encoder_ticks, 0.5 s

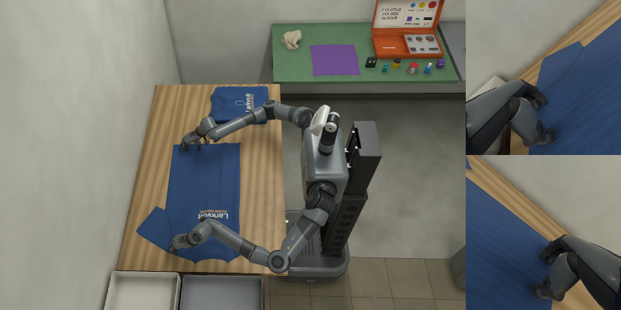R joints 40 51 -41 86 41 -59 38, 701 -283 18, 2 0 -100, 100 0 2, 51, tips 17 13 124, 27 81 125, 6 81 124, -16 81 121. L joints 37 53 -39 90 41 -60 38, 688 291 18, 1 0 -100, -100 0 -1, 52, tips 17 -13 123, 27 -81 125, 6 -81 124, -16 -81 121. Torso joints 578. Base. Camera 347 994 1758, 6 -58 -81, -100 -3 -5
2499,2625,1586,3032,2511,1375,2484,51,17,13,124,27,81,125,6,81,124,-16,81,121,2469,2647,1603,3069,2513,1370,2486,52,17,-13,123,27,-81,125,6,-81,124,-16,-81,121,578,0,0,2048

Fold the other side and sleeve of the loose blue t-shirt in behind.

2500,2621,1583,3024,2511,1380,2482,38,17,20,124,26,72,125,6,73,124,-15,73,121,2469,2645,1601,3065,2512,1373,2485,39,17,-19,124,26,-73,125,6,-73,124,-15,-73,121,578,0,0,2048
